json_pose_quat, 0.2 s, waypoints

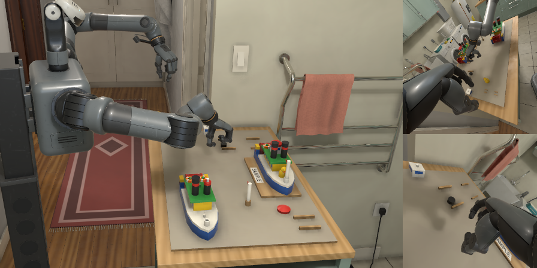R 621 -28 940, 0 -1 -100, 99 16 0, 20, tips 17 21 107, 26 72 109, 6 43 75, -13 40 66. L 499 296 1131, -2 0 -100, -50 87 1, 19, tips 16 -22 124, 26 -71 125, 6 -44 75, -13 -40 66. Base. Camera -42 -1426 1711, 35 84 -42, 93 -37 4
{"right": {"position": [0.621, -0.028, 0.940], "rotation": [0.002, 0.647, 0.762, -0.005], "gripper": 0.020, "thumb": [0.017, 0.021, 0.107], "index": [0.026, 0.072, 0.109], "middle": [0.006, 0.043, 0.075], "ring": [-0.013, 0.040, 0.066]}, "left": {"position": [0.499, 0.296, 1.131], "rotation": [0.007, 0.260, -0.966, -0.002], "gripper": 0.019, "thumb": [0.016, -0.022, 0.124], "index": [0.026, -0.071, 0.125], "middle": [0.006, -0.044, 0.075], "ring": [-0.013, -0.040, 0.066]}, "base": [0.000, 0.000, 0.000]}

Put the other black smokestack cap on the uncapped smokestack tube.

{"right": {"position": [0.649, 0.010, 0.928], "rotation": [0.007, 0.711, 0.703, -0.002], "index": [0.026, 0.071, 0.109]}, "left": {"rotation": [0.008, 0.259, -0.966, -0.002], "gripper": 0.020, "thumb": [0.016, -0.021, 0.124], "index": [0.025, -0.071, 0.125], "ring": [-0.013, -0.040, 0.067]}}
